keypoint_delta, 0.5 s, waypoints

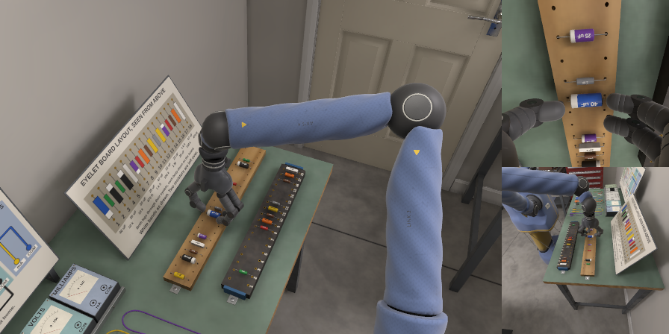R -115 1059 763, -7 98 -20, 87 -4 -50, 48, tips 0 -36 159, 15 34 160, -15 34 160. Base. Camera 1945, 0 75 67, 100 0 0

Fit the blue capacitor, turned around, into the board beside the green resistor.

R501507499495499504503500499t500500501i500501500m500499500 B500500500
